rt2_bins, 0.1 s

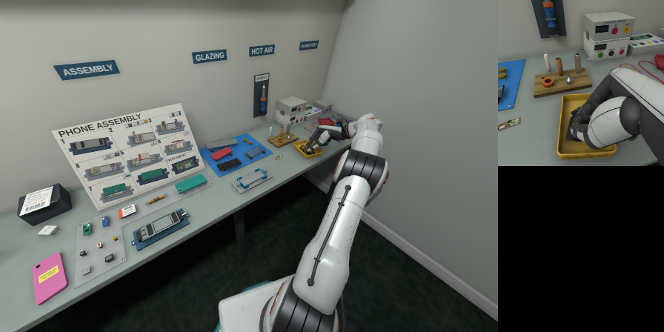R 687 -409 29, 12 57 -81, 98 -21 0, 0, tips 22 56 176, 23 75 178, 9 64 89, -15 61 79, -31 60 72. Camera 23 129 581, 73 -22 -65, -29 -96 0

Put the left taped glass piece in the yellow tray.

0 128 127 127 128 128 128 255 128 126 128 127 130 129 128 128 128 128 128 128 128 128 128
